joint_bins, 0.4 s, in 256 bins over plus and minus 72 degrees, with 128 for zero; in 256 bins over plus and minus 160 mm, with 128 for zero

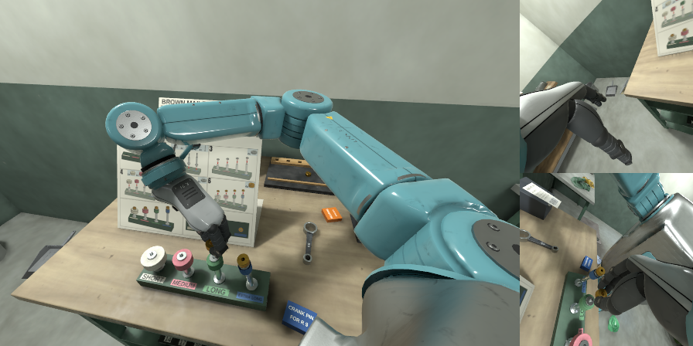R joints 107 33 -89 103 132 -107 -108, 371 -154 994, 0 0 -100, -100 -7 0, 13, tips 16 31 124, 24 59 125, 7 61 125. L joints 64 41 -30 122 46 -109 45, 516 236 1000, 0 0 -100, -100 0 0, 96, tips 15 12 123, 21 -106 124, 4 -106 125. Torso joints 240. Base. Head -46 36. Camera 157 -62 1309, 56 -58 -59, -72 -70 0

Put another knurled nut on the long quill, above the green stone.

128 125 122 129 124 129 118 0 128 128 128 128 128 128 128 128 128 128 128 128 128 128 128 128 255 128 128 128 128 128 128 128 128 128 128 128 128 128 128 128
